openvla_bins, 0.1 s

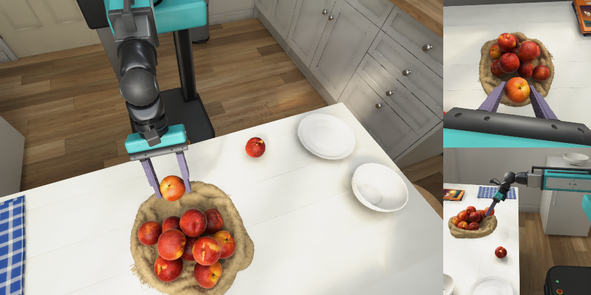R -123 108 616, 15 85 51, -98 20 -5, 64. Camera 695, 2 -55 -84

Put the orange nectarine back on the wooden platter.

137 132 132 128 127 126 123
